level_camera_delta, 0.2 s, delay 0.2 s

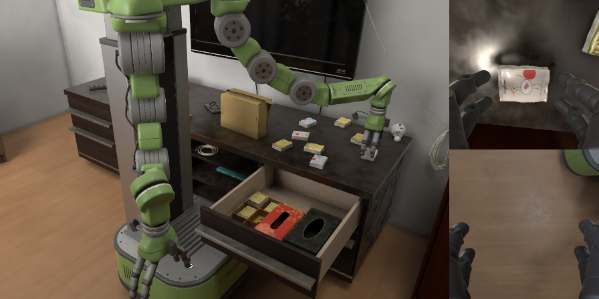R -153 726 695, 0 100 0, 60 0 80, 126, tips 18 -74 147, 18 74 147, -18 74 147, -18 -74 147. L 579 732 1379, 0 100 0, 50 0 86, 81, tips 18 49 147, 18 -48 147, -18 -49 147, -18 49 147. Base. Camera 1271, 0 47 88, 100 0 0

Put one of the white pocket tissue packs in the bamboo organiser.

R500500500500500500500 L501521500500500499501t500500500i500500500m500500500r500500500 B500500500
